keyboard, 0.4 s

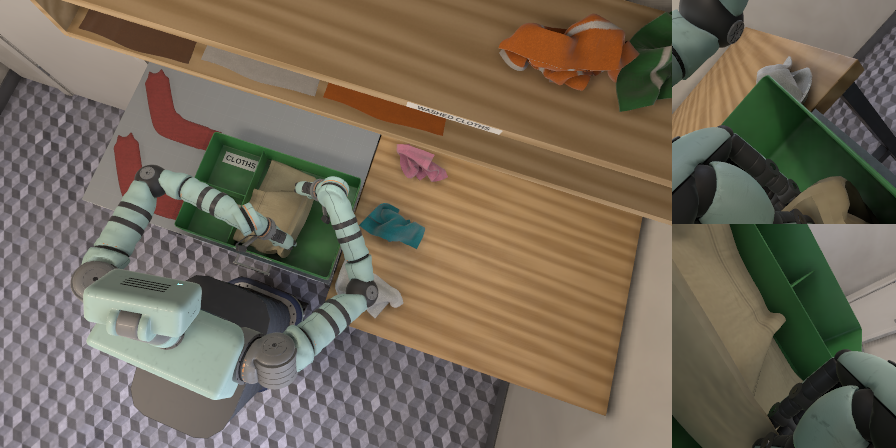R -93 1206 359, 7 98 20, -94 0 33, 2, tips 13 25 105, 18 40 105, 4 40 106. L -156 1205 185, 0 100 0, -94 0 33, 2, tips 12 -25 105, 18 -39 104, 4 -41 106. Base. Camera 2073, 0 98 21, 100 0 0

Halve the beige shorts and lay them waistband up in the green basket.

R> d4 f5 s1 x2 L> d5 f5 s2 x2
